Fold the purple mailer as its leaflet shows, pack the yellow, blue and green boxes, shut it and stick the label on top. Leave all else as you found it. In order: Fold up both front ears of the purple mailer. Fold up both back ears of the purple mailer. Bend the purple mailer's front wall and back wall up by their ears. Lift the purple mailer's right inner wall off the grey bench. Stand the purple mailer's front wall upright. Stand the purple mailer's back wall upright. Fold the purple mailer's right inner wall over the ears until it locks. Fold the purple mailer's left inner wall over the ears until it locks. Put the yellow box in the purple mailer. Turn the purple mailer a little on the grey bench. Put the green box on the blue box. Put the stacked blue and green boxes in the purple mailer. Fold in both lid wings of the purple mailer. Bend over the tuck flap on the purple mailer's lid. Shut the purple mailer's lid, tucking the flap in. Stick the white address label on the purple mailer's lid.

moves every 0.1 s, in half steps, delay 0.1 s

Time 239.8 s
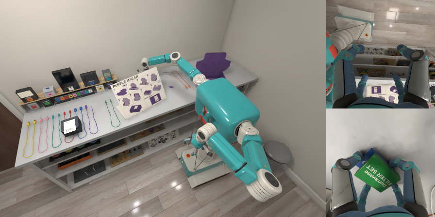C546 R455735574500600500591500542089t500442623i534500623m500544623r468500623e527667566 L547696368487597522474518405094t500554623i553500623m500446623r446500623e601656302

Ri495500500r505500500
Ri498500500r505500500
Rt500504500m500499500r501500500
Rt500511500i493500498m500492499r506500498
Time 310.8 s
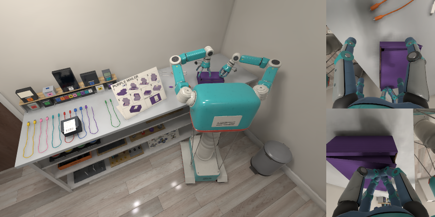C546 R637713567459591498436470430000t500495618i505500619m500506621r496500621e721664530 L589696556500600506428496569126t500573623i573500623m500427624r427500623e521658533

R500516496 L408496446496500500500
R501512497i463500460m500459454 L405494445496500500500
R499508498502500499500t500525479r540500453 L408496446496500502500
R499506498t500521484i467500468m500463463r536500462 L420496453496500502500e425496446
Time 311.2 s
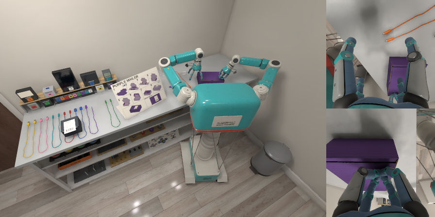C546 R637717567459591500436471429000t500495618i505500620m500506621r496500621e722665530 L569696544501600503428499569126t500573623i573500623m500427624r427500623e500659524

Rt500516489i473500477m500469472r531500472e500498500 L443496466496500500500
Rt500510493i480500485m500476481r524500481 L468496480
Rt500504497i488500493m500484489r515500489
Rt500498501i498500500m500494497r506500497 L499498498
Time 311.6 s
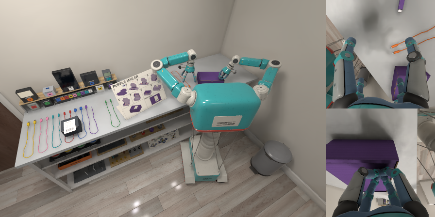C546 R637718567460591501435472429000t500494619i505500620m500506622r496500622e722665530 L555696537501600501428500569126t500573623i573500623m500427624r427500623e487658515

Rt500496501i500500501m500497498r503500498
Rt500509494i483500488m500478484r521500484
R501504497t500521484i468500470m500463464r536500464
R501506497t500528476i463500456m500458450r541500450
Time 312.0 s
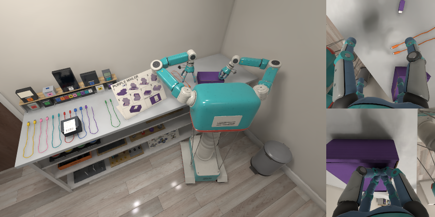C546 R637718567460591501436472429001t500493619i505500620m500507622r495500622e721665530 L555696536500600500428500569126t500573623i573500623m500427624r427500623e487658515

R501506497t500526478i463500458m500459452r540500452
R501508497t500525479r540500452
Ri463500458m500459453
hold
Rt500525479i462500458r540500453
hold
Rt500521484i466500467m500462462r537500462
R501506497t500517487i470500473m500466468r533500468
R501496497t500510491i479500482m500475478r524500478
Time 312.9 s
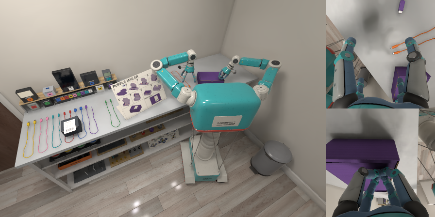C546 R637718567459591501436472429000t500495619i504500621m500506622r496500622e722665530 L555696536500600500428500569126t500573623i573500623m500427624r427500623e487658515

R501482497t500494500i501500497m500498494r501500495
R501462497502496499500t500480503i520500503m500518500r480500500
R502448499504492496500t500479504i523500504m500521501r477500501
R504450498512484487500t500484504
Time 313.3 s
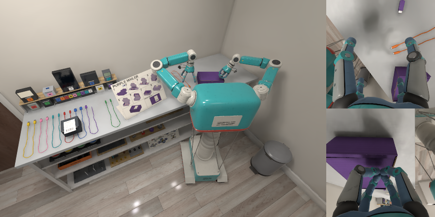C546 R637713567460592501437473427015t500484620i512500621m500512621r489500620e721663530 L555696537500600500428500569126t500573623i573500623m500427624r427500623e487658515

R507460496520472478500i511500502m500511502r489500502 L499498498
R510468493524464472500t500499501i504500500m500504501
R511472495525460469500i500500499m500501500
R511474495528458470500t500501500m500499500
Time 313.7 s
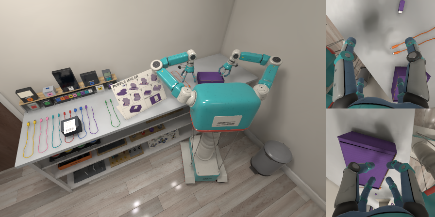C546 R639705566476597508452495412040t500473623i527500624m500527623r474500623e718657530 L555696536500600500428500569126t500573623i573500623m500427624r427500623e487658515

R510474493528458470500i499500500r501500500e484466495
R512472492527458469500t500501500
R510472493527458469500
R510474493528458470500
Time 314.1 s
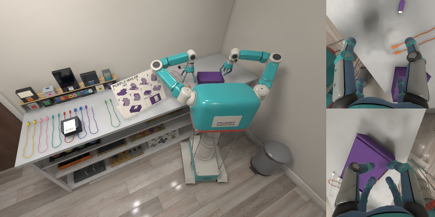C546 R642700565494597523485522404038t500474623i526500624m500526623r474500623e715650529 L555696536500600500428500569126t500573623i573500623m500427624r427500623e487659515

R512476494528458470500i499500499m500499500r501500500
R512474494527460469500
R512474492527460469500i499500500
R512474492528458470500t500501500
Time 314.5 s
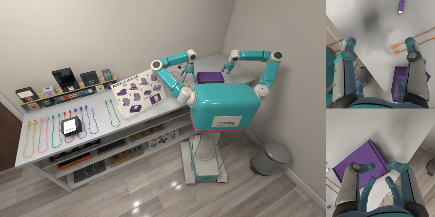C546 R645695565506590543523540411037t500475623i525500623m500525623r475500623e713645528 L555696536500600500428500569126t500573623i573500623m500427624r427500623e487659515

R513476491528458470500
R513478491526464471500
R510480493521468476500
R507484496514478484500
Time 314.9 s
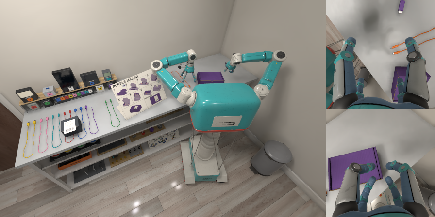C546 R648690564508578562557547433036t500476623i525500623m500525623r475500623e715643525 L555696536500600500428500569126t500573623i573500623m500427624r427500623e487659515

R504492498507490492500
hold
hold
B499500501
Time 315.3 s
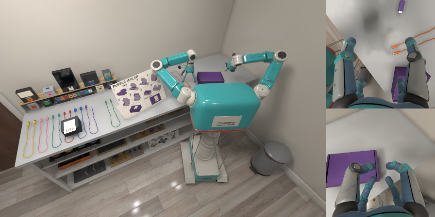C546 R649688564508574566564547440036t500476623i525500623m500525623r475500623e717642523 L555696536500600500428500569126t500573623i573500623m500427624r427500623e487659515

B499500504
B499500510
B498500518
B496501524
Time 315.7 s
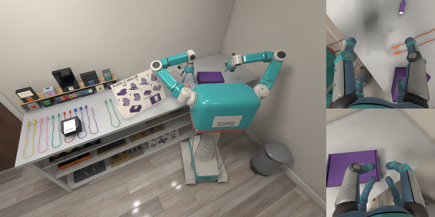C546 R647689564507574566565547440036t500476623i525500623m500525623r475500623e716642524 L554696535500600500427500568126t500573623i573500623m500427624r427500623e487659513

B495502529
B495503535
R497498499500498500500 L499498498 B494504541
B493505546
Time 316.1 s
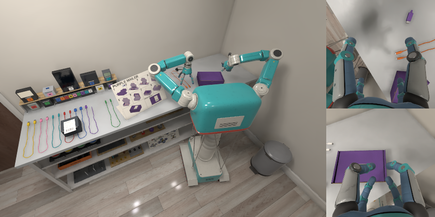C546 R638688565501574567570547446036t500476623i525500623m500525623r475500623e711642530 L548696528500600501421500562126t500573623i573500623m500427624r427500623e483659502

B492506552
L499498498 B491507556
B490509562
R498498501 B489511568
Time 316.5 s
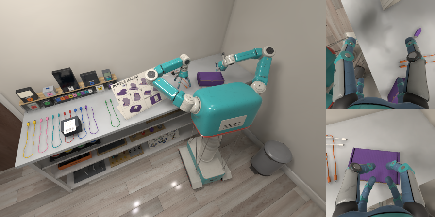C546 R624688565492574566577547457036t500476623i525500623m500525623r475500623e701642541 L539696517500600501414500550126t500573623i573500623m500427624r427500623e479659483

B488512574
L499498498 B488514580
B487516585
L497498499500498500500 B487518589
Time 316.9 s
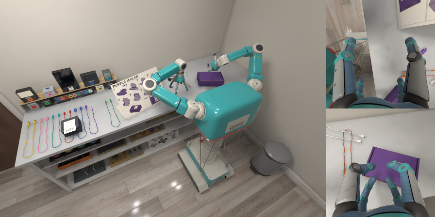C546 R605688563480574564583547472036t500476623i525500623m500525623r475500623e686642553 L531696499500600501406500534126t500573623i573500623m500427624r427500623e477659456

B487521595
R497498499 B487523599
B487525604
B488527609
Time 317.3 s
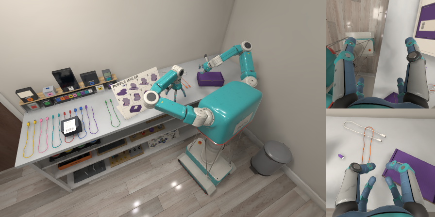C546 R583688555467574558588547490036t500476623i525500623m500525623r475500623e665642562 L525696478500600500401500512126t500573623i573500623m500427624r427500623e482659425

R499498498 B489530610
L500498500 B490532612
B492534613
B492536612
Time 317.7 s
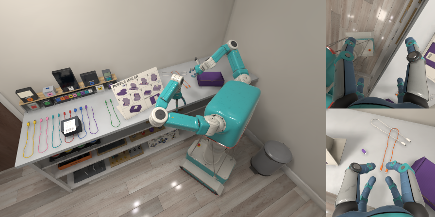C546 R561688541453574548587547512036t500476623i525500623m500525623r475500623e639642568 L523696451500600501401500487126t500573623i573500623m500427624r427500623e495659390

B493538611
B493540609
B493543603
L500498500 B492545598
